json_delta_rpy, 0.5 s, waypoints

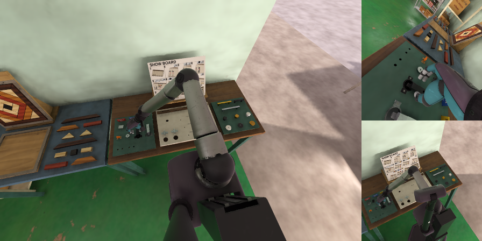R 451 382 922, 0 0 -100, -1 100 0, 37, tips 15 22 124, 23 74 125, 6 75 125, -10 40 65, -22 39 59. Base. Head -12 60. Camera 9 142 1752, 49 -10 -87, -20 -98 0

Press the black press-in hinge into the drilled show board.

{"arm": {"position": {"x": 0.3, "y": 0.8, "z": -10.7}, "rotation": {"roll": 0.1, "pitch": -0.1, "yaw": -0.1}, "grip": 0.33, "thumb": {"thumb_x": -0.1, "thumb_y": 1.8, "thumb_z": 0.6}, "index": {"index_x": 0.1, "index_y": -4.0, "index_z": 0.4}, "middle": {"middle_x": 0.0, "middle_y": -6.1, "middle_z": 1.0}, "ring": {"ring_x": 0.1, "ring_y": 0.0, "ring_z": 0.3}, "little": {"little_x": 0.0, "little_y": 0.0, "little_z": 1.0}}}
